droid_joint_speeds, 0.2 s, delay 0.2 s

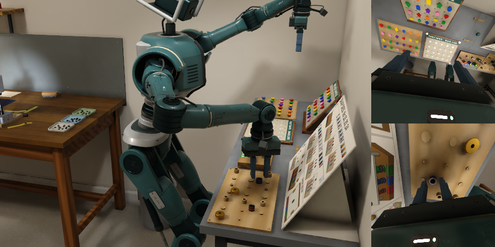R joints 73 68 -82 110 -99 84 -69, 414 -326 32, 0 0 -100, -93 -36 0, 30. L joints 114 36 -83 74 -76 115 -137, 501 226 343, 0 0 -100, 0 -100 0, 110. Torso joints 393. Base. Camera 500 -1527 655, -25 90 -36, 97 26 -1

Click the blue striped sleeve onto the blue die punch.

[-0.04, -0.01, -0.02, -0.01, -0.03, -0.04, 0.00, 0.73, 0.00, 0.00, 0.00, 0.00, 0.00, 0.00, 0.00, 0.00, 0.000, 0.000, 0.000, 0.00]
